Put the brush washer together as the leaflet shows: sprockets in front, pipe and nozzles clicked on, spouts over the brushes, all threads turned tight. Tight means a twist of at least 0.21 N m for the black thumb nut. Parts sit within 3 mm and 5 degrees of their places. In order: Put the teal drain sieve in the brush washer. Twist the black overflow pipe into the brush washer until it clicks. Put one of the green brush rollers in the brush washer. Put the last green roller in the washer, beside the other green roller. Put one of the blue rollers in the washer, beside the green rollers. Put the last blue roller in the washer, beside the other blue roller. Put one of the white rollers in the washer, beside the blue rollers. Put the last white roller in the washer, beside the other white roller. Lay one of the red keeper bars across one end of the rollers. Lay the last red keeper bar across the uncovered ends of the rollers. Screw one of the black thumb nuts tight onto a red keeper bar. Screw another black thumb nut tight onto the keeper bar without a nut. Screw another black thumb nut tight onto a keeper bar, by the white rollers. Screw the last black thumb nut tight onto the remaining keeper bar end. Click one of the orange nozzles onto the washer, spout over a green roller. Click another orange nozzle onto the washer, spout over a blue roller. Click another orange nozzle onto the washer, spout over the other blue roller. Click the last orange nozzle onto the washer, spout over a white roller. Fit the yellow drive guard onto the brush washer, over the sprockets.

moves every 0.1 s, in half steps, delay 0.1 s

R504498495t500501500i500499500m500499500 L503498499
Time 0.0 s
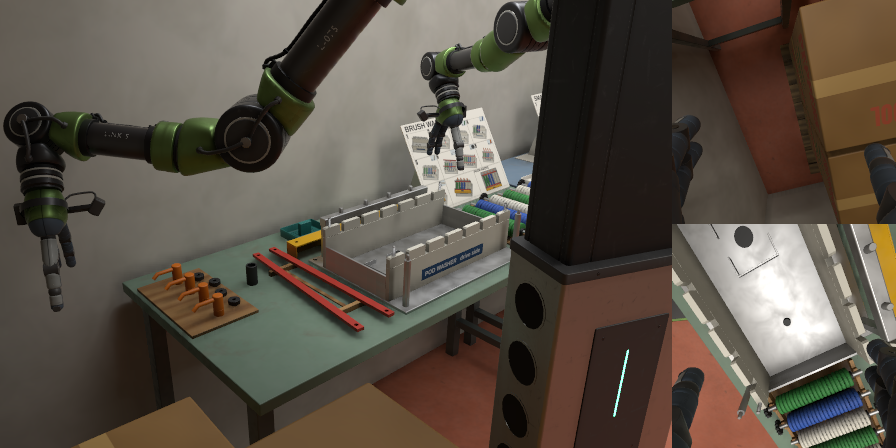C523 R571615637500600500467500594126t500425646i512574647m488574647e598528579 L390614464500600500533500406126t500575645i512426647m488426647e470557473

R497502501505496504500t500509500i500491500m500491500 L505490502500504504500
R487510510510490513500t500512500i500488500m500488500 L509478510500510509500
R475518517516478523500t500511500i500489500m500489500 L510462531500522511500
R463526523521468531500t500510499i500490499m500490499 L512448558499536508500
R454532525525456537500t500511500i500489500m500489500 L513438584498552505500
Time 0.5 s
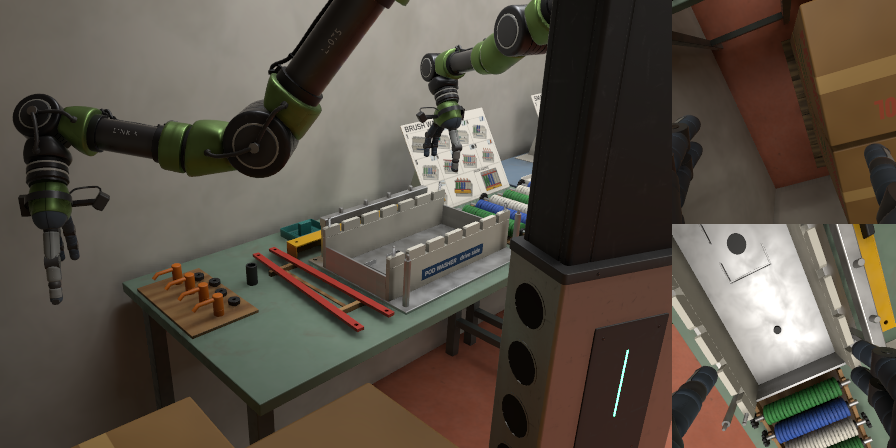C523 R566617640490599506459490590104t500439646i512560647m488560647e598531578 L390610468496600500524501403126t500575645i512426647m488426647e474560474

R446532524528444541500t500511500i500489500m500489500 L515436605499564502500
R443530516531436540500t500512500i500488500m500488500 L517436615498572499500
R444526508531430540500t500511500i500489500m500489500 L521438616499576497500
R449524497530428535500t500511500i500489500m500489500 L530438610496578498500
R456520491529426533500t500511500i500488500m500488500 L543436600497580497500
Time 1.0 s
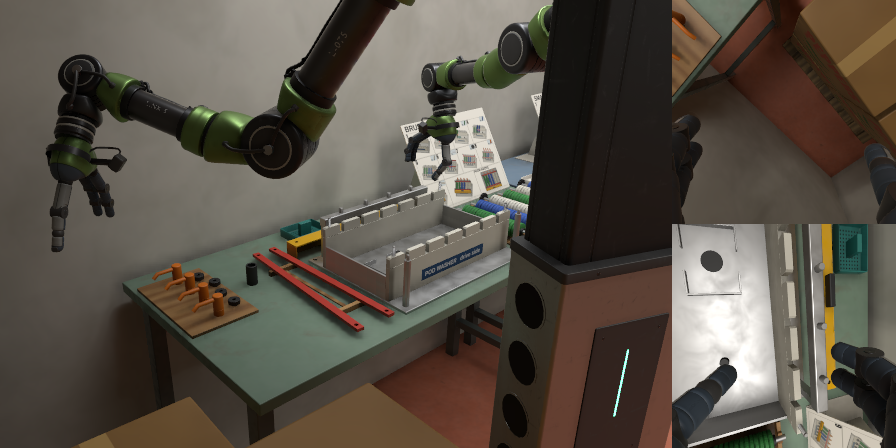C523 R554624644459590513432460561070t500456646i512543647m488543647e600540572 L393597490496600501476500403126t500575645i512426647m488426647e480562482

R463520484529424528500t500512500i500488500m500488500 L562434578497580497500
R470516478529422524500t500512500i500488500m500488500 L578430550499580497500
R477516472529422519500t500512500i500488500m500488500 L591434512499576497500
R481516468530422516500t500505499i500496499m500496499 L595440479498572499500
R489518465530420511500t500515495i500488497m500488497 L593450454499566497500
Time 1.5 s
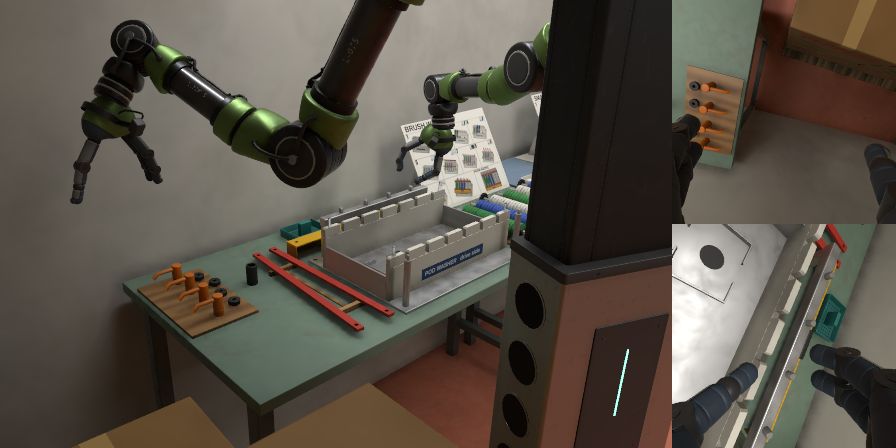C523 R547627640440580502420441511037t500472646i512527647m488527647e602548565 L408584500498600501429499430126t500575645i512426647m488426647e492568482

R495520463531420509500t500504499i500497499m500497499 L587460442499560497500
R503520464531420505500t500513497i500490498m500490498 L577468440499552497500
R509522465532422501500t500496502i500502501m500502501 L568476445499544497500
R515522467534422498500t500505499i500495499m500495499 L558480453499536497500
R519522467535422496500t500494503i500504502m500504502 L548484465498528499500
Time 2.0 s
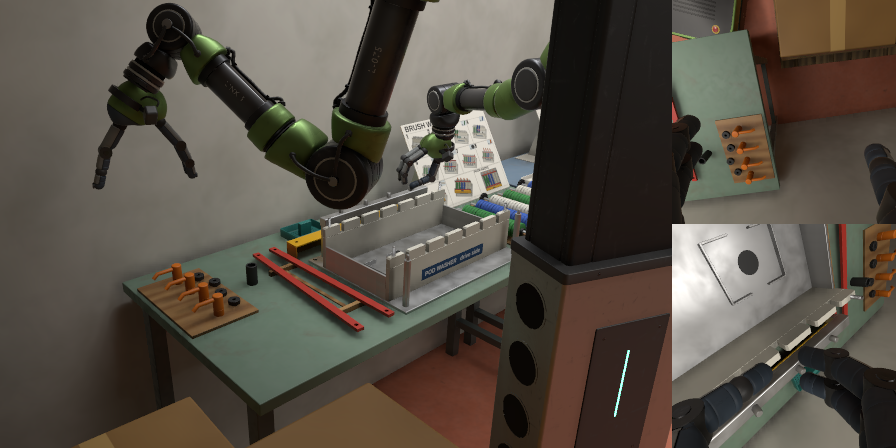C523 R547632632441580486432442455023t500480644i512520645m488520645e605555557 L423578489499600500409500459126t500575645i512426647m488426647e506573475

R524522471536422492500 L535488476500518500500
R528522475538424488500 L522494486
R530520481539424487500t500498500m500501500
R532518486540426483500
R536516494541428481500
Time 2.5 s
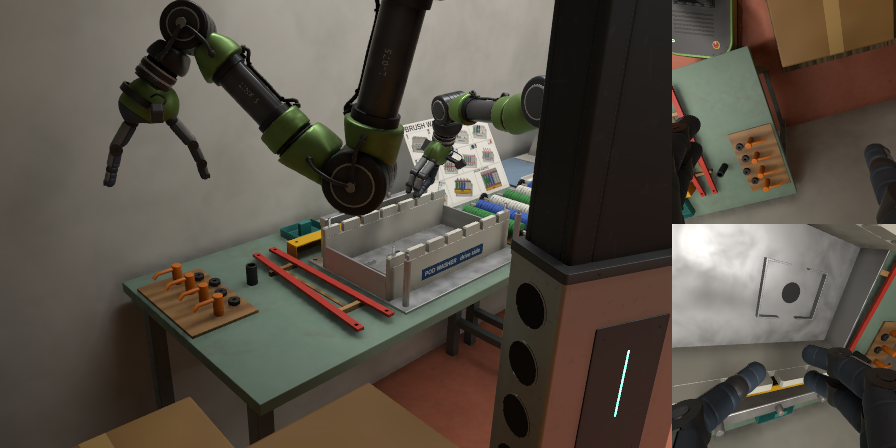C523 R552636628458588480465463414029t500477646i512523647m488523647e608561549 L427577486499600500406500467126t500575645i512426647m488426647e509574473

R538514499543430477500
R537510505545434476500
R535504511545438476500
R531498518545444476500
R528492521545450478500
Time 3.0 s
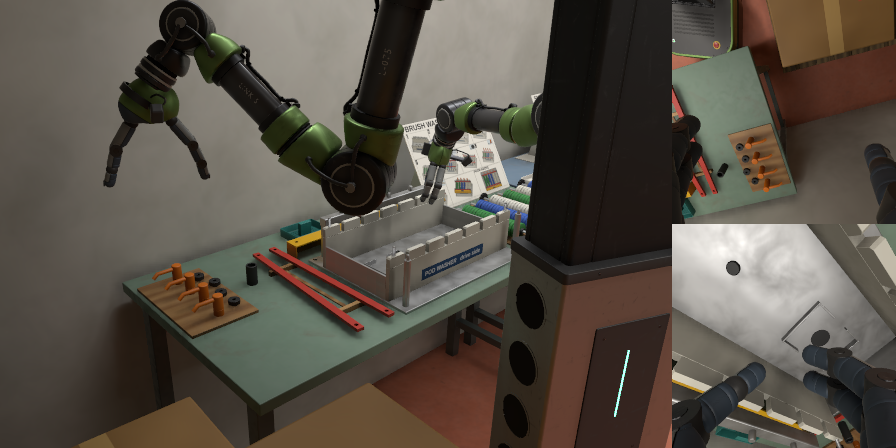C523 R559638630479598494505495400029t500476645i512523647m488523646e612566540 L427577486500600500406500467126t500575645i512426647m488426647e509574473

R521488522541458481500
R514484522535466485500
R511484520530472487500
R506484520526480492500
R505488513518486493500
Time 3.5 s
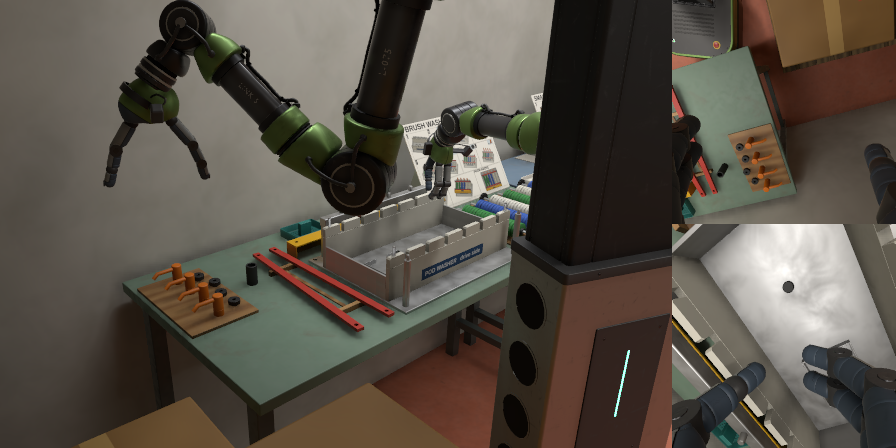C523 R562636635490598514529517406029t500476645i512523647m488523646e614569535 L427577486500600500406500466126t500575645i512426647m488426647e509574473

hold
hold
hold
R503500499502500501500
hold
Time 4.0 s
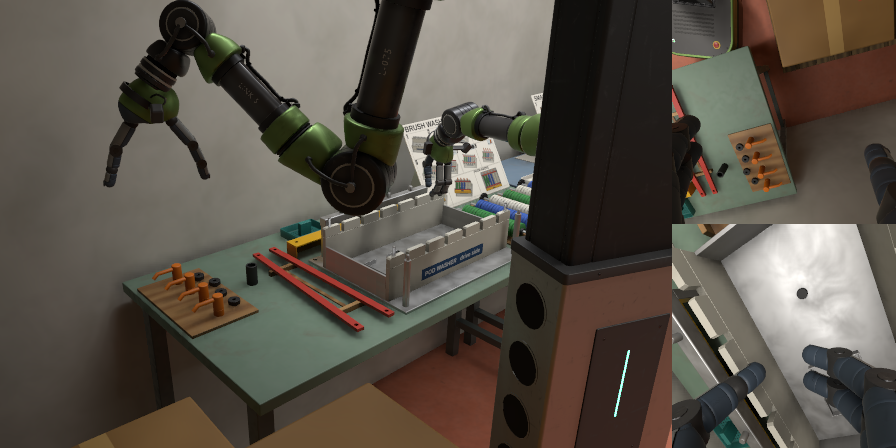C523 R563635636491598518533520408029t500476645i512523647m488523646e614569534 L427577486500600500406500466126t500575645i512426647m488426647e509574473

hold
L504496495
hold
hold
hold
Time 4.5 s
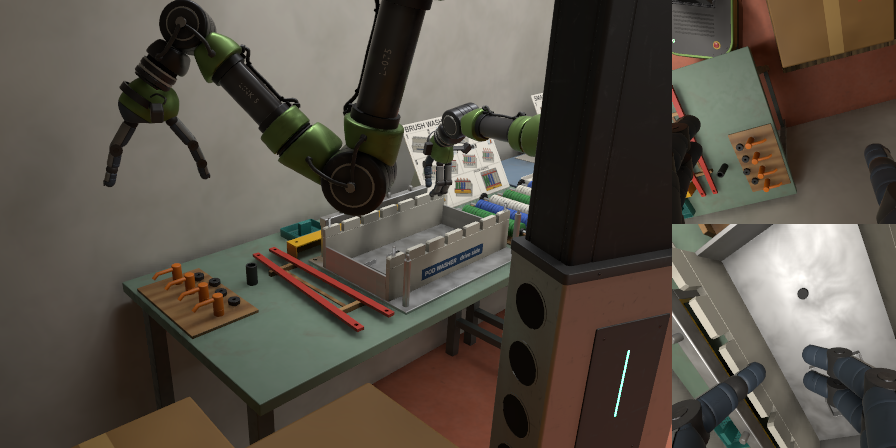C523 R563635636491598519533521408029t500476645i512523647m488523646e615569534 L427577486500600500406500467126t500575645i512426647m488426647e509574473

hold
B503501503
B511503511
L502500501 B522505523
B532508534
B541511543
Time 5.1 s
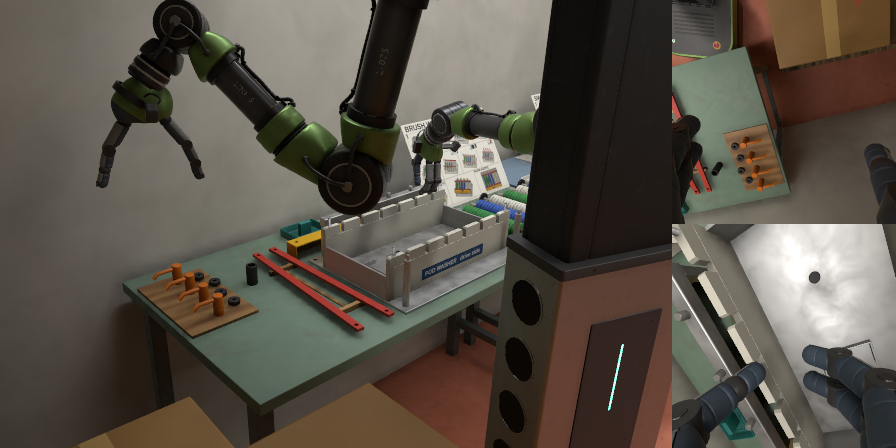C523 R549634640489598519538521410029t500476645i512523647m488523646e606569543 L423576482499600501408500461126t500575645i512426647m488426647e505574475

B547514550
B551515555
B552515556
B552515555
L506496492500500500500 B548514551
